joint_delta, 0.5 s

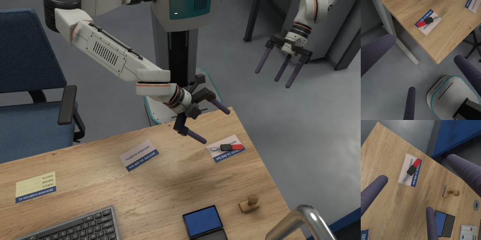R joints 112 45 66 84 -24 -64 52, 713 -132 180, 15 64 -75, 16 74 66, 116. L joints 86 66 103 117 77 70 6, 606 155 185, 36 -53 -77, -50 -80 32, 116. Torso joints 585. Camera 1147 -361 832, -57 18 -80, 30 96 0

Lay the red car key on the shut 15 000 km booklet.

R503500500499504494502500
